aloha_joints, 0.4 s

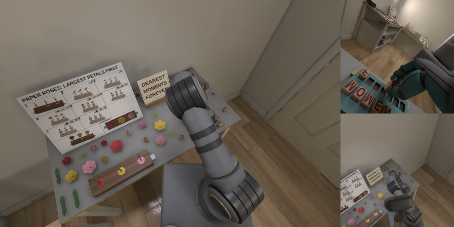R joints -38 54 -35 93 3 80 156, 398 -24 74, -5 -22 -97, -86 -49 16, 15, tips 13 24 104, 20 52 106, 6 52 105. Torso joints 579. Base. Head 1 57. Camera 9 160 738, 54 1 -84, 1 -100 0
[-0.655, 0.938, -0.618, 1.624, 0.045, 1.403, 2.715, 0.19, 0.013, 0.024, 0.104, 0.020, 0.052, 0.106, 0.006, 0.052, 0.105, 0.579, 0.000, 0.000, 0.000, 0.014, 0.999]

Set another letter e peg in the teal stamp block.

[-0.665, 1.003, -0.610, 1.604, 0.051, 1.375, 2.761, 0.00, 0.014, 0.039, 0.100, 0.019, 0.043, 0.103, 0.005, 0.047, 0.103, 0.579, 0.000, 0.000, 0.000, 0.014, 0.999]
